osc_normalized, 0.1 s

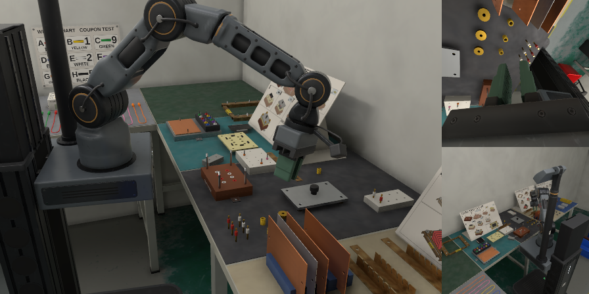R 472 -292 172, -25 -4 -97, -74 -63 22, 16. Base. Camera 205 -999 557, 16 90 -40, 98 -17 -1

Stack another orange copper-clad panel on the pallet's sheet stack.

[0.027, -0.068, 0.000, 0.000, -0.053, -0.102, 0.66, 0.000, 0.000, 0.000]
